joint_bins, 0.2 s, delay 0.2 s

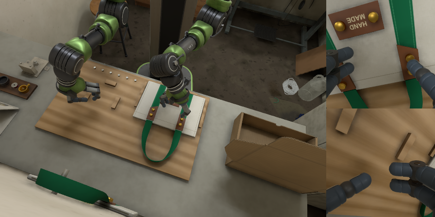R joints 12 13 97 -17 -99 -126, 529 -306 97, -11 32 -94, -32 88 34, 21, tips 0 -20 129, 12 18 130, -12 18 130. L joints -32 15 88 -41 -98 -101, 529 30 70, 0 0 -100, 57 82 0, 72, tips 0 45 146, 12 -44 146, -12 -43 146. Torso joints 664. Base. Camera 912 -41 800, -46 3 -89, -6 100 7

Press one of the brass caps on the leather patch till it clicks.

128 128 128 128 128 128 43 128 128 128 128 128 128 128 128 128 117 117 140 127 120 136 143 128 128 128 128 128 128 128 128 128 128 128 128 128
